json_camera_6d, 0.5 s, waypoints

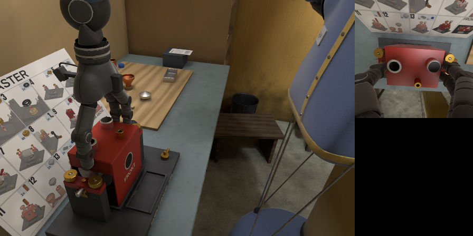R -156 42 538, -4 84 54, 26 -52 82, 125, tips 0 -75 177, 15 73 178, -15 73 178. Camera 1293, 3 -84 -55
{"arm": {"position": [-0.156, 0.042, 0.538], "rotation": [-0.965, -0.171, 0.200, 0.261, -0.517, 0.815], "gripper": 0.125, "thumb": [0.000, -0.075, 0.177], "index": [0.015, 0.073, 0.178], "middle": [-0.015, 0.073, 0.178]}}

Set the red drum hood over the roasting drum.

{"arm": {"position": [-0.156, 0.043, 0.538], "rotation": [-0.965, -0.172, 0.199, 0.261, -0.521, 0.813], "gripper": 0.132, "thumb": [0.000, -0.079, 0.177], "index": [0.015, 0.077, 0.178], "middle": [-0.015, 0.076, 0.178]}}
